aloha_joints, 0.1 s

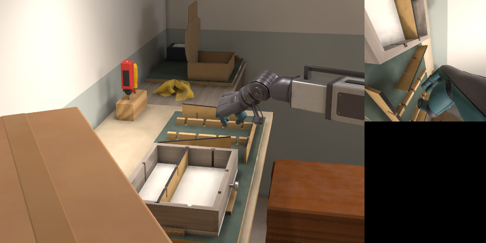R joints 40 88 85 -21 -39 -33, 551 -512 140, -19 -66 -73, 97 -22 -6, 22, tips 13 30 122, 21 70 124, 4 65 123, -9 31 78, -18 32 71. Torso joints 660. Base. Camera 736 1090 745, -2 -94 -35, -100 2 -1
[0.705, 1.540, 0.085, -0.364, -0.685, -0.582, 0.24, 0.013, 0.030, 0.122, 0.021, 0.070, 0.124, 0.004, 0.065, 0.123, -0.009, 0.031, 0.078, -0.018, 0.032, 0.071, 0.660, 0.000, 0.000, 0.000]

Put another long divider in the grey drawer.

[0.797, 1.537, 0.089, -0.261, -0.645, -0.718, 0.24, 0.013, 0.030, 0.122, 0.021, 0.069, 0.124, 0.004, 0.065, 0.122, -0.009, 0.031, 0.078, -0.018, 0.032, 0.071, 0.660, 0.000, 0.000, 0.000]
